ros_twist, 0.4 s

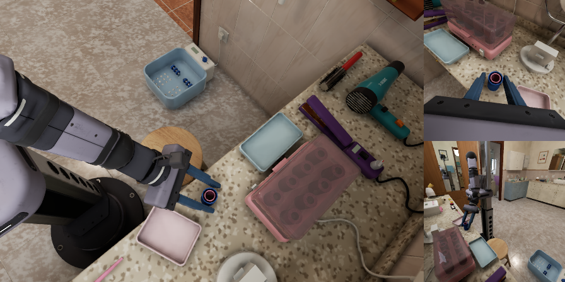R 343 424 40, 60 40 -69, 56 -83 1, 51. Camera 371 328 637, -21 30 -93, 65 75 9

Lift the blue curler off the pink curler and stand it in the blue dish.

twist: {linear: {x: 0.003, y: 0.001, z: -0.004}, angular: {x: 0.00, y: 0.00, z: 0.00}}
gripper: {position: 0.032}
